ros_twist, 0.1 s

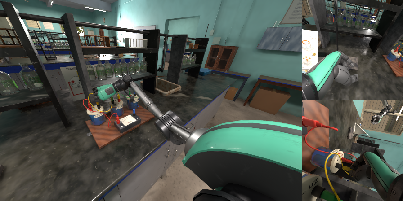R 689 -193 176, 79 33 -51, -38 93 1, 0, tips 11 42 124, 16 57 126, 6 45 63, -10 42 56, -22 42 51. L 427 305 222, 18 -68 -71, -97 -26 1, 16, tips 15 -25 124, 15 -69 125, 6 -43 74, -10 -40 66, -21 -39 59. Base. Head -43 27. Camera 101 -61 488, 62 -61 -50, -68 -73 5

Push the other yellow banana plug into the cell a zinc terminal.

right_twist: {linear: {x: 0.001, y: -0.001, z: -0.011}, angular: {x: 0.00, y: 0.00, z: 0.00}}
right_gripper: {position: 0.000}
right_thumb: {thumb_x: 0.000, thumb_y: 0.000, thumb_z: 0.000}
right_index: {index_x: 0.000, index_y: 0.000, index_z: 0.000}
right_middle: {middle_x: 0.000, middle_y: 0.000, middle_z: 0.000}
right_ring: {ring_x: 0.000, ring_y: 0.000, ring_z: 0.000}
right_little: {little_x: 0.000, little_y: 0.000, little_z: 0.000}
left_twist: {linear: {x: 0.000, y: 0.000, z: 0.000}, angular: {x: 0.00, y: 0.00, z: 0.00}}
left_gripper: {position: 0.016}
left_thumb: {thumb_x: 0.000, thumb_y: 0.000, thumb_z: 0.000}
left_index: {index_x: 0.000, index_y: 0.000, index_z: 0.000}
left_middle: {middle_x: 0.000, middle_y: 0.000, middle_z: 0.000}
left_ring: {ring_x: 0.000, ring_y: 0.000, ring_z: 0.000}
left_little: {little_x: 0.000, little_y: 0.000, little_z: 0.000}
cmd_vel: {linear: {x: 0.000, y: 0.000}, angular: {z: 0.00}}
head: {pan: 0.00, tilt: 0.00}
